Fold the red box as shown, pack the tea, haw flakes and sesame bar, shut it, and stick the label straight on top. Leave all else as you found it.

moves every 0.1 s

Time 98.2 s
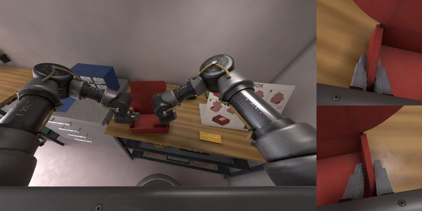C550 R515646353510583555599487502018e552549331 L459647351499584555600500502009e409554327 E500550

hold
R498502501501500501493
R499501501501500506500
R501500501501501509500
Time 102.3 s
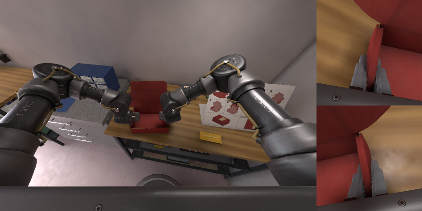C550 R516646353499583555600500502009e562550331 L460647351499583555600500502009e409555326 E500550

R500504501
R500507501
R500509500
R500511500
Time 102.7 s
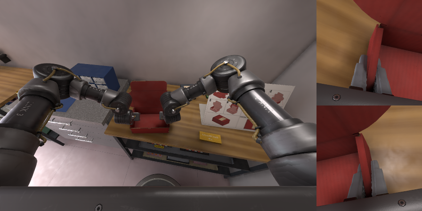C550 R516646353499583555600500502009e562550332 L460647351499584555600500502009e409555327 E500550

R500513500
R500515500
hold
hold
R500508500500500500497
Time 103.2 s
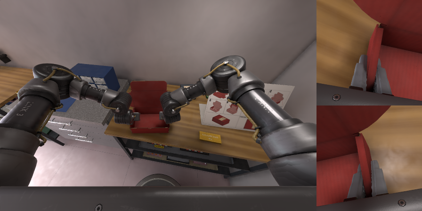C549 R516646353499583556600500502009e562551332 L459647351499584555600500502009e409555327 E500550

R500502500500500500505
R500501500
hold
hold
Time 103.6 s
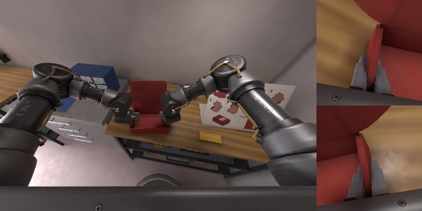C550 R516646353499583555600500502009e562550331 L459646350499584555600500502009e409554326 E500550

hold
hold
R500501501501500500496
hold
hold
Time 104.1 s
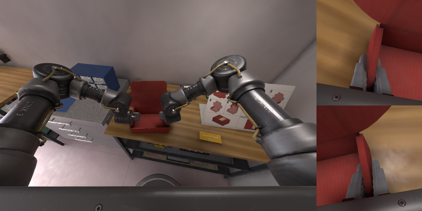C550 R516646353499583556600500502010e562550331 L460647351499584555600500502009e409555326 E500550

hold
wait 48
R500504500
R500508500
R500510500500500500497
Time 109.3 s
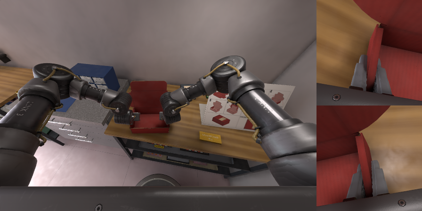C550 R516646353499583556600500502010e562551332 L460647351499584555600500502009e409555327 E500550

R500511501
R500512501502500500503
R500513501
hold
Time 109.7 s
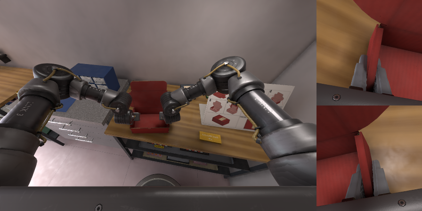C550 R516648353499584554600500502013e563551332 L460647351499584555600500502009e409555327 E500550

R501513501502500500497
R501510502
hold
hold
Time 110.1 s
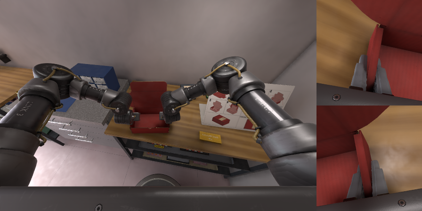C550 R516648353499585552600500502010e563551332 L459647351499584555600500502009e409555327 E500550

hold
hold
R500509503505500500512 L500502501501501500513
hold
hold
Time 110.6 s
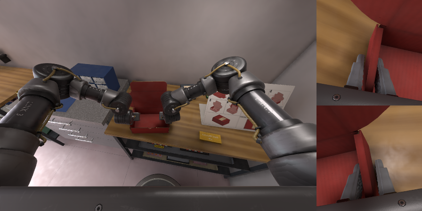C550 R516648353499585552600500502022e563551332 L459647351499584555600500502022e409555327 E500550

hold
R501497497505500500510e492497501 L499492496501500500511
R501477488e488481500 L499474487e511475505
R500456479505499500508e480458498 L500458479501500500507e524450506
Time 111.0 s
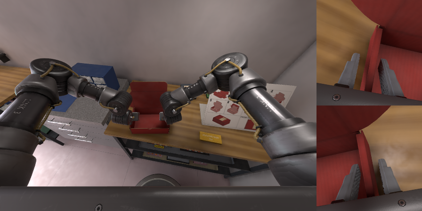C550 R516645350499585553600500502032e562548331 L459643348499583555600500502033e411551326 E500550

R500443472e469434492 L500450474e532435504
R512451472501506501505e472434488 L499460477e530444501
R531467478499518503500e488451489 L498480488e518469499
R545481485497528505505e505466492 Le507491500
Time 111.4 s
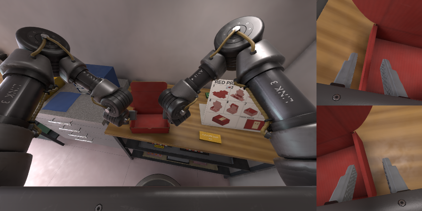C549 R521626341501583555600503494045e554526329 L459628341500583556600500502040e421531329 E500550

R551486488496532507500e517473494 L500502502
R552485486495532507504e527475494
R552484483496531507500
R551484482496531507505
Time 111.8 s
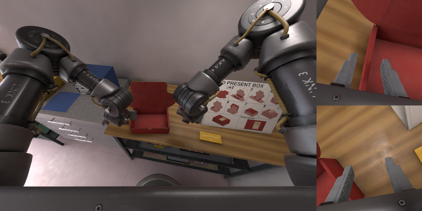C550 R541620334515587547587511453054e564515325 L459628340499583556600500502040e421530327 E500550

R549485483496531507500
R549485484495531506504
R549485484495532506500
R549485484496531507505e556482478
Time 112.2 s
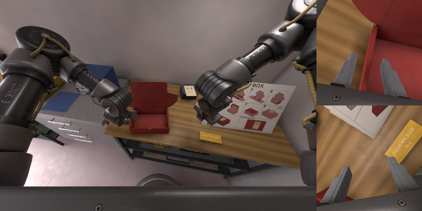C550 R563613327524592531554514417068e584508321 L459628340499583556600500502040e421530327 E500550

R549485483496531507500
R548485483496531507504
R547485483495531507500
R547485483496531507505
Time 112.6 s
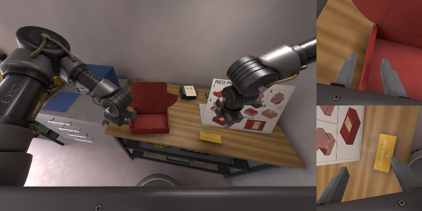C550 R582607321524596515513512402077e608503309 L459628340499583556600500502040e421530327 E500550

R547485483496531506500
R546485484496530506505e553500453
R545484484496530507500e549503449
R545484484496530507504
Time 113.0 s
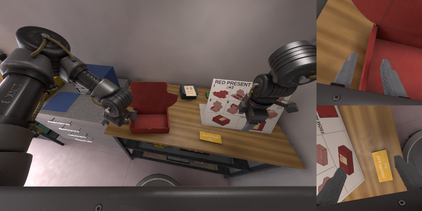C550 R600601314518598500470506405086e631503290 L459628340499583556600500502040e421530327 E500550

R545485484496531506500
R536488488496524505500
R519494494498513502500
R505498499
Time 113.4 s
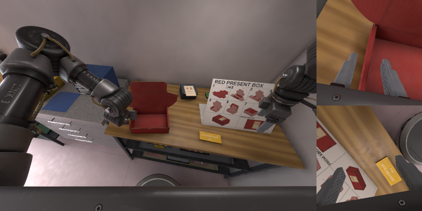C550 R612597311511599493445500417086e643508274 L459628341499583556600500502040e420530328 E500550

hold
hold
hold
hold
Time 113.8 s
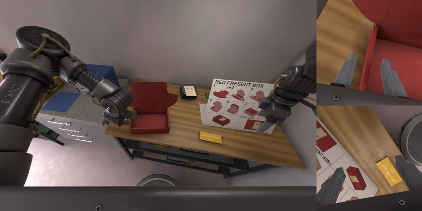C550 R612597311512599493445500417086e644508275 L459628340499583556600500502040e421530327 E500550

L501499499
R500500500 L501499499
L500499499
L500499499
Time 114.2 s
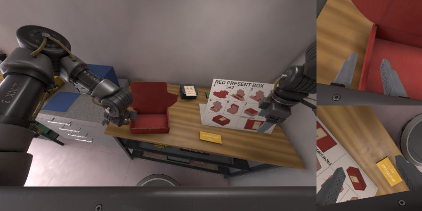C550 R612597311512599493445500416086e644508275 L459628340499583556600500502040e422530327 E500550

hold
hold
hold
B501500506
B503500519
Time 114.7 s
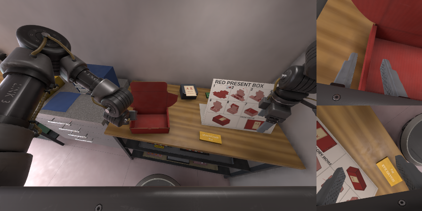C550 R612597311512599493445500416086e643508275 L459628340499583556600500502040e421530327 E500550

B505500536
R498499502 L498501501 B506500551
R497499502 L497501501 B507500562
L497501500500499500500 B509501571
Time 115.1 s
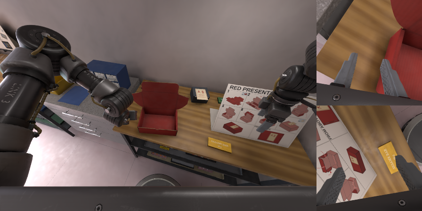C550 R612597311512599493445500416086e643508275 L459628340499583556600500502040e421530327 E500550

B510501575
R499500501 B510501574
B509501571
B508501565
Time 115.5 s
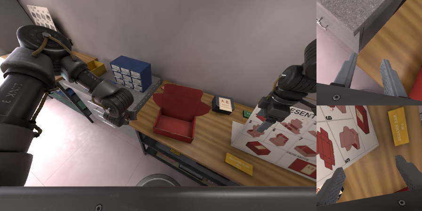C550 R612597311512599492445500416086e642508279 L459628340498583556600500503040e419530326 E500550

R500499498 L500499499 B507500554
B505500538
R502500498 L502499499 B503500523
hold
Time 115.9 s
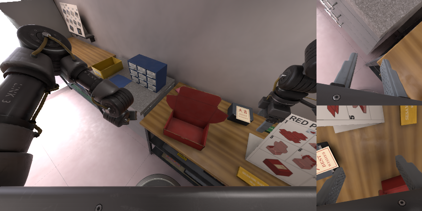C550 R612597311512599492445500416086e644508275 L459628340499583556600500502040e423530327 E500550

R503501498
R501500498 L501499500
hold
hold
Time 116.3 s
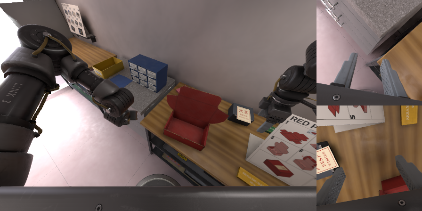C550 R612597310512599493445500416086e643508275 L459627340498583556600500503040e422530328 E500550

hold
hold
hold
R514507516
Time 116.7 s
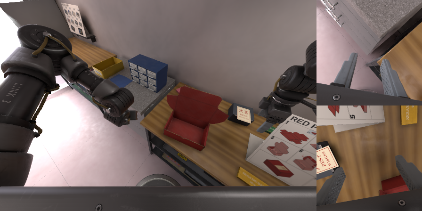C550 R612597310512599493445500416086e644508274 L459627340498583556600500503040e422530328 E500550

R528515533
R538521543
R540522542
R542522539
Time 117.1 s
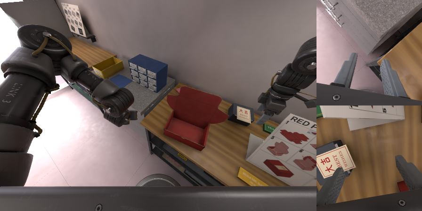C550 R625604325511599492445499417086e643513280 L459628340498583556600500503040e422530327 E500550

R543522535
R545523529e501524514
R548525523e503528512
R550528514e505529507
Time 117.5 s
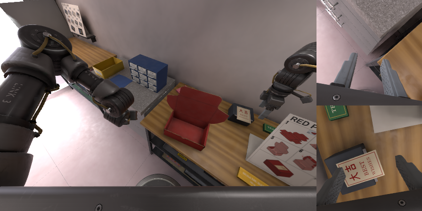C550 R640612336511599492445500416086e643522287 L460628340499583556600500503040e423530328 E500550

R551530506e506530504
R551530497e509531498
R550530491e511532493
R549530484e511530491
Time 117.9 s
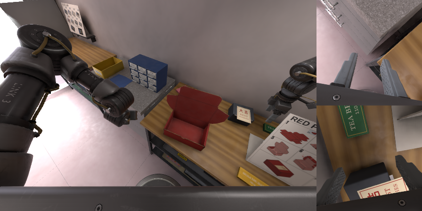C550 R662625338511599492445500416086e645533287 L459627340498583556600500503040e422530328 E500550

R549530480e510530490
R548530477e508528490
R544527477e507525491
R529517484e505516494
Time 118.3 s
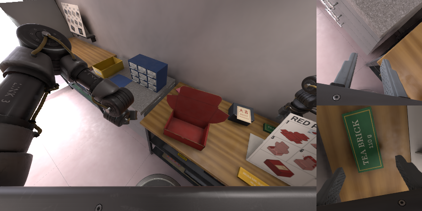C550 R679635330511599492445500416086e648544284 L459627340498583556600500503040e422529327 E500550

hold
hold
hold
hold
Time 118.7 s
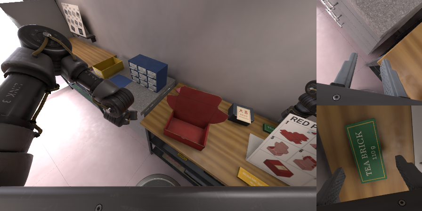C550 R684638328512599493445500416086e649546283 L459628340498583556600500503040e423530328 E500550

hold
R502517499499499500500
R502531499
R502536500
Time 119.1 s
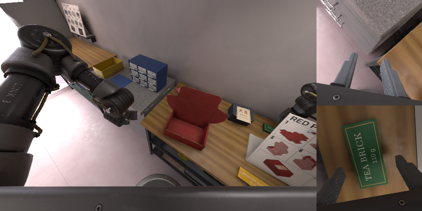C550 R684644328512599492446499416086e648550285 L459627340498583556600500503040e422530328 E500550

R502528501
R501516500
R500505499
hold
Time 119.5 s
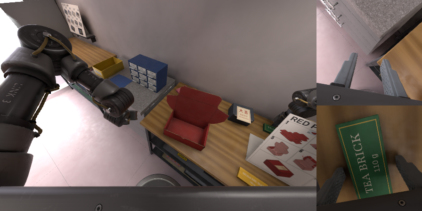C550 R685652327512599492446499416086e646555287 L459627340498583556600500503040e422530328 E500550

R500499500500500500497
R500500500
hold
hold
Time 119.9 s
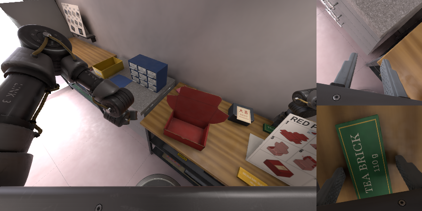C550 R685652327512599492446499416086e646555287 L459628340498583556600500503040e422530327 E500550

hold
R500499500500500500497
hold
R500500500500500500497
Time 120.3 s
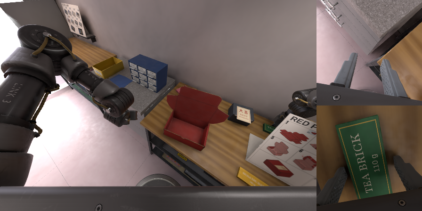C550 R685652328512599492446499416080e646555287 L459628340498583556600500503040e422530328 E500550

hold
R500500500500500500497
hold
R499500500500500500497
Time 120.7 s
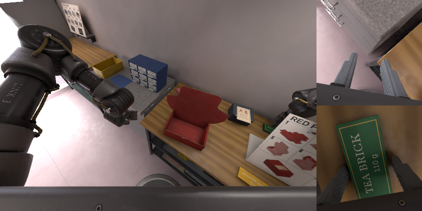C550 R685652328512599492446499416074e646555287 L459627340498583556600500503040e422530328 E500550

hold
R500499500500500500497
hold
R500499500500500500497
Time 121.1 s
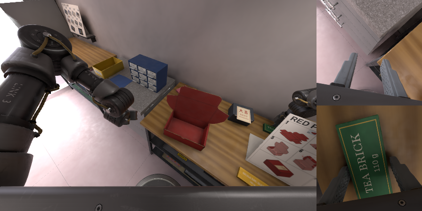C550 R685652328512599492446499416068e646555287 L459628340498583556600500503040e422530328 E500550

hold
R500500500500500500497
hold
R500500499500500500497
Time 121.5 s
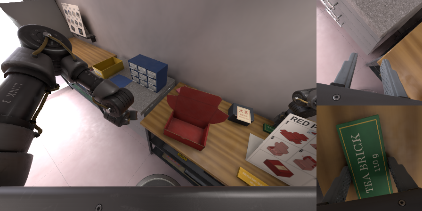C550 R685652328512599492446499416062e646555287 L459628340498583556600500503040e422530328 E500550

hold
R499500500500500500497
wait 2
R500499500
R500494500
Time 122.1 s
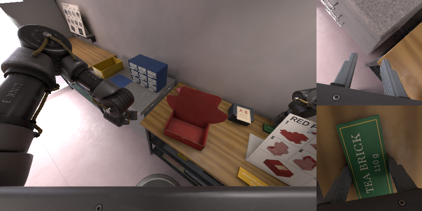C550 R685652328511599492446499416060e646555287 L459628340498583556600500503040e422530328 E500550

R500486500
R500472500
R500462499
R500471500
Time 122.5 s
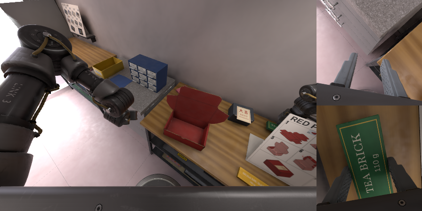C550 R685643328512599492446500416060e648549285 L459628340498583556600500503040e422530327 E500550

R499487500
hold
hold
hold
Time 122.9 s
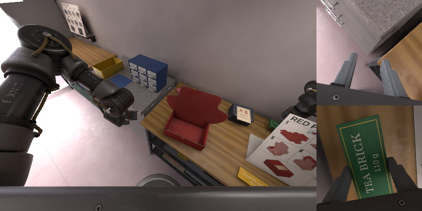C550 R685640328511599492446499416060e648548284 L459628340498583556600500503040e422530327 E500550

R482485510500499500500 L492501506499489494503
R464471520 L485502513498479488507
R451461527501498500500 L480503518498473485500
R450461525500498500500 L480504518498472484503
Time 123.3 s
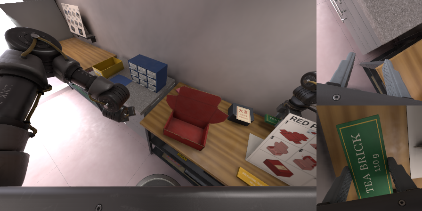C550 R673631334512599492447500415060e647543285 L455628344496585553596488525047e413531326 E500550

R450462522500497500500e491473510 L482504518498472484500
R451464518e488466511 L483503517498473485503
R449463512500498500500e489466508 L483503517498473485500
R446462506500497500500e489466505 L482503517498472485504
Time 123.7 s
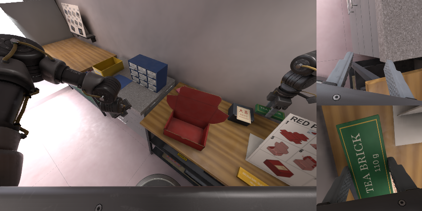C550 R653616341512599493450500414060e644531288 L448630351495587549575471560053e401534323 E500550

R446464499e489467503 L482503517498472485500
R445466494499497501500e489467500 L483503517498473484503
R445469488499497501500e489466498 L483503517498473484500
R446472482499497501500e490469496 L483503517498473485504
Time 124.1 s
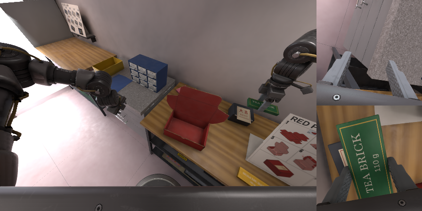C550 R635604340513599493453500412060e640517288 L442631357496589545544461581060e392536319 E500550

R445475477500497501500e489469494 L483503518498472485500
R446478473e489473495 L483503517498473485503
R445483469500498501500e490478497 L483503517498473485500
R445488467e490483501 L484502518499473485503
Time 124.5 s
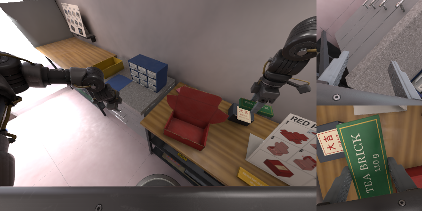C550 R614594331513599494456501410060e636506286 L435632364498591541502459591067e386540315 E500550

R444494466e485486507 L483503518498472485500
R443499468 L483503518498472485504
R443507471 L483503518498473485500
R442514476499500501500 L484503518498473485503
